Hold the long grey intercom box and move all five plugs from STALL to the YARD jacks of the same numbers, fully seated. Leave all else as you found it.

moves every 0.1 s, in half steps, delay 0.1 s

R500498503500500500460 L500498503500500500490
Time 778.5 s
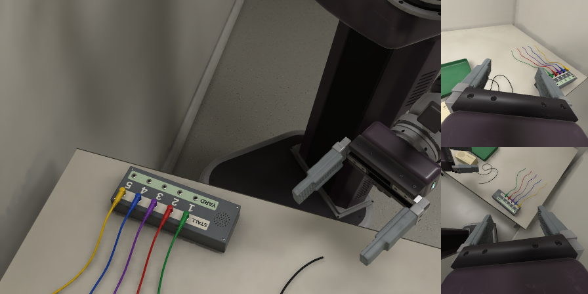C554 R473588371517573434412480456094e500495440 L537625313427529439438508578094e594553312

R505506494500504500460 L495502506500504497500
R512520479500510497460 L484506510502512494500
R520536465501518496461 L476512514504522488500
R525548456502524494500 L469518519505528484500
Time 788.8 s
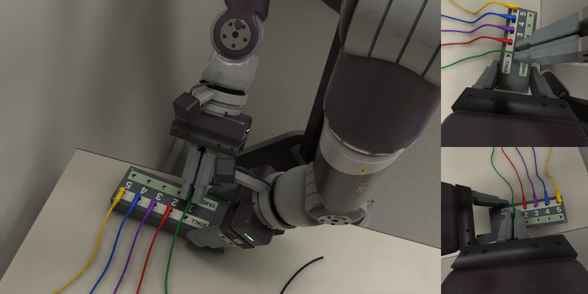C554 R497651337477578442407500537007e520557418 L501658333439576524537500593065e535545313

R502522504e501520498 Le494506498
R501522506e500520500 Le494506498
R501522506e500516497
R502520504e498512496
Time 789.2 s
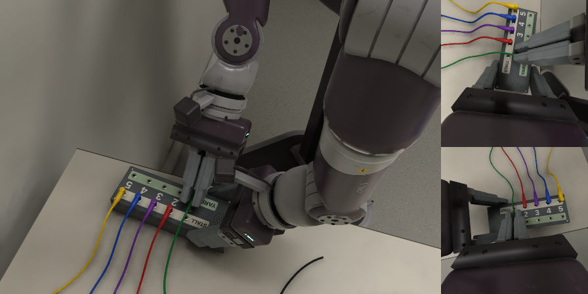C554 R497653337477578442407500537007e520559418 L501658333439576524537500593065e535546312

hold
hold
hold
R502508504 L500502503500500500500
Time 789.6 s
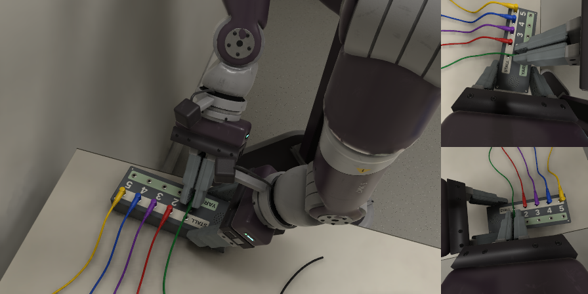C554 R497653337477578442407500537007e520559418 L501658333439576524537500593065e535546312

R502502504501500498510 L502500501502500501510
R502500504501500498507 L502498501500500503508
hold
hold
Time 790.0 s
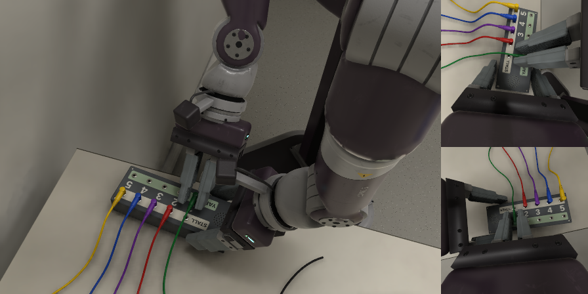C554 R497654337477578442407500537014e520559418 L502658333439575525537500593073e535546312

R500496503 L500498503500500500500
R498486496
R494478488
R488476483 L498498503
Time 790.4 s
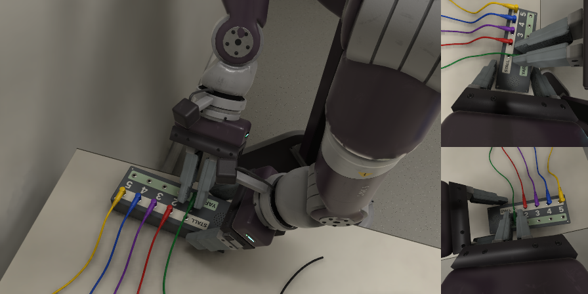C554 R496652336477578442407500537014e520557417 L501658333439575525537500593073e535546312

R481482482 L493498505
R467490487 L484498510
R461498492 L476498514
R469506493 L478498511
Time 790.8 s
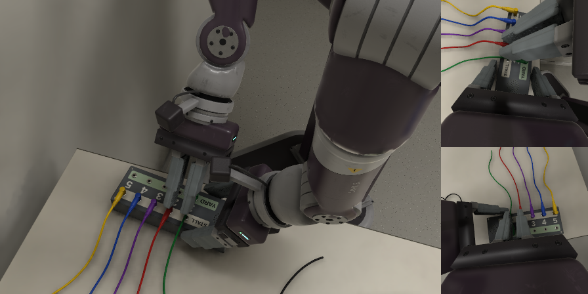C554 R491649332477578442407500537014e517554413 L499658334438575525537500593073e533546313

R483516496 L488498506
R494518498502500501500
R500514503 L500500503
R502506501
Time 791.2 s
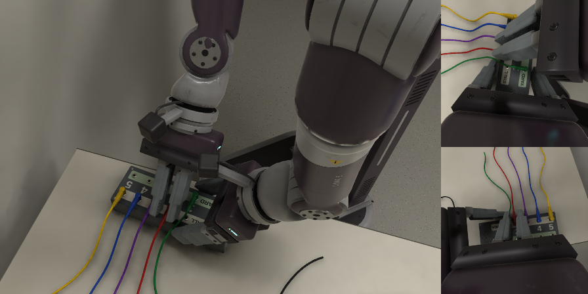C554 R487653331477579443407500537014e514557411 L496658335439575525537500593073e530546315

R500502503
hold
L500498503500500500460
L500498503500500500460
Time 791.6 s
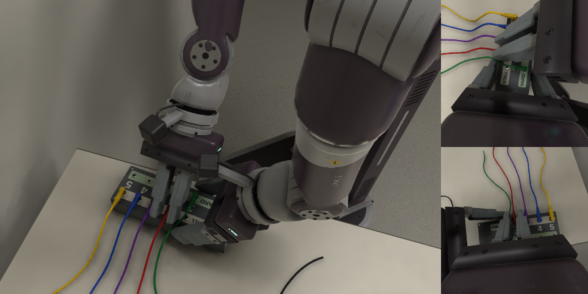C554 R487653331477579443407500537014e514558411 L496658335438575525537500593070e530546315

R500498503 L502498501500500500460
L500498503500500500490
L500500503500500500490
L500508503500500497490
R500500503 L499516504498500493500
L499518504
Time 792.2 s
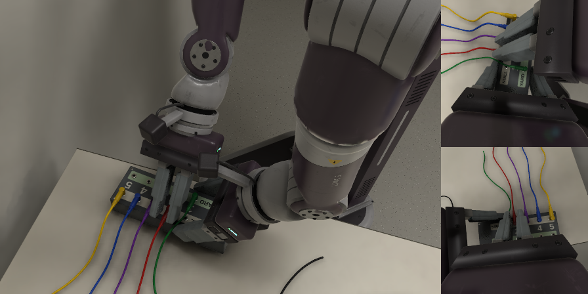C554 R487653331477579443407500537014e514558411 L496658335439575524537500593065e530546315

hold
hold
hold
hold
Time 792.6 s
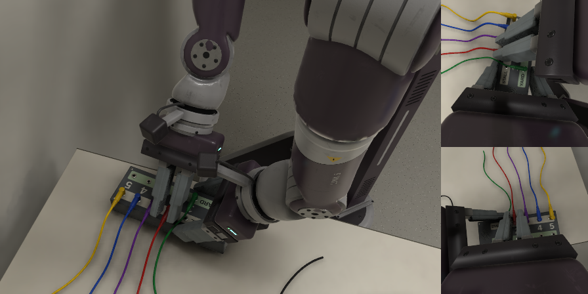C554 R487653331477579443407500537014e514558411 L496658335439575524537500593065e529546315

hold
R497500500
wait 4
R500498500500500500486
hold
hold
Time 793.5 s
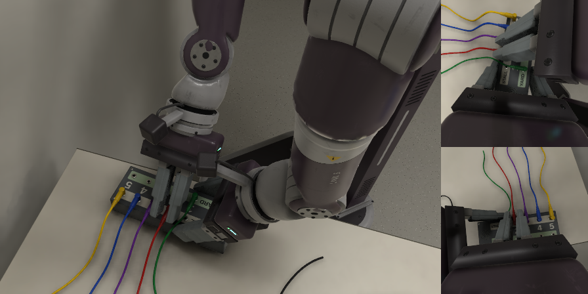C554 R487653331477579443407500537007e514558410 L496658335439576524537500593065e529546315

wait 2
R499494502
R499488502
R499482502
R499476502
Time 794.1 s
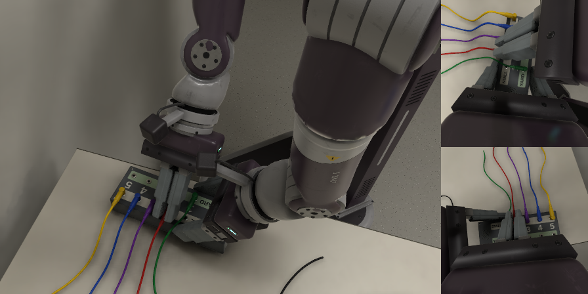C554 R487653331477579443407500537007e514558411 L496658335439576524537500593065e529545316

R499476502
R501482506
R505490519 L500516503
R512498533498500499500 L500512503
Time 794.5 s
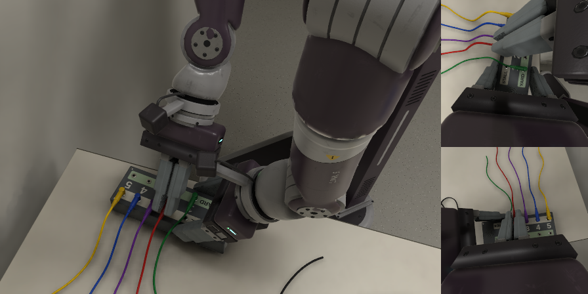C554 R488649331477579443407500537007e514554411 L496658335439576524537500593065e529545316

R513504536
R512506530
R506504518
R502502507
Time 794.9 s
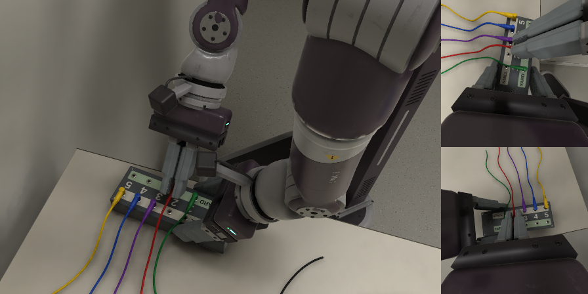C554 R490649338477578442407500537007e517554418 L496658335440576524537500593065e529545316

hold
hold
hold
R500504503
R502506504
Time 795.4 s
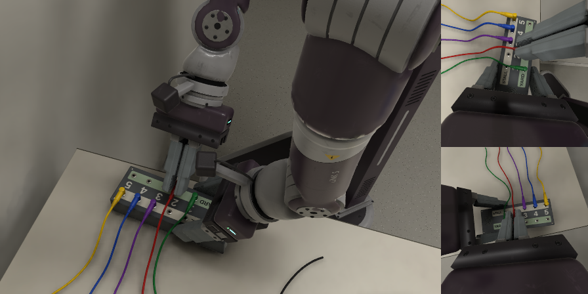C554 R491649339477578442407500537007e517554419 L496658335440576524537500593065e529545316

R500510503
R500512500
R500518503
R502522504e498514496
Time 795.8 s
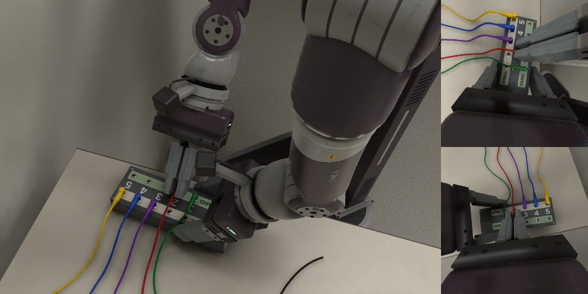C554 R491651339477578442407500537007e517556419 L496658335440576524537500593065e529545316

R502524504e499514494 Le493508499
R501524506
R501524506
hold
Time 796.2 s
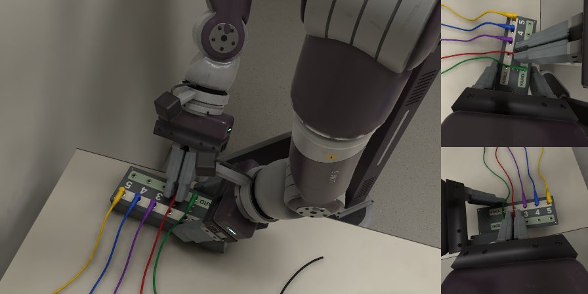C554 R491654339477578441407500537007e517559419 L496658335440576524537500593065e529545315

hold
R499510504
R500502503503500500510
R500502503503500500507
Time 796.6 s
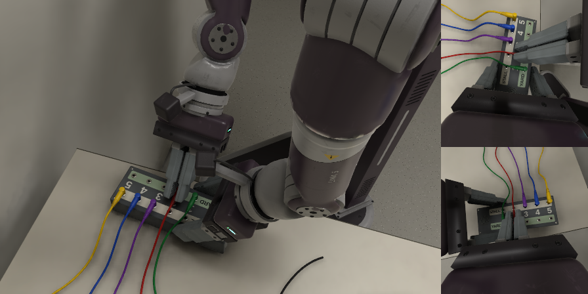C554 R491654339477578442407500537009e517559419 L496658335440576524537500593065e529545315

R498496499
R498488496 L500516503498500496500
R494478488 L500520503498500493500
R487478482
